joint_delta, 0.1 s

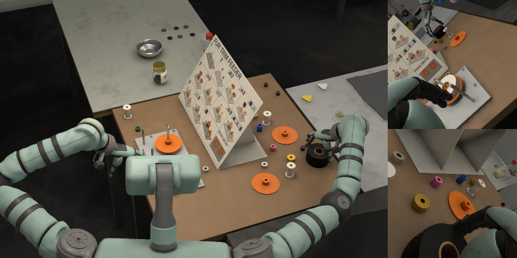R joints 85 73 -29 46 129 -99 -22, 697 -471 40, 0 0 -100, 73 68 0, 81, tips 12 -10 103, 18 88 105, 4 89 105. L joints 106 86 -50 123 132 -79 27, 501 139 132, 0 0 -100, -45 89 0, 81, tips 13 11 103, 18 -89 104, 4 -89 106. Torso joints 42. Base. Camera -699 -111 1428, 73 3 -68, 4 -100 0

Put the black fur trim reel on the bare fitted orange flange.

R491500501506496510501500t500500500i500502500m500500500 Lt500500500i500501500m500500500 B500500500
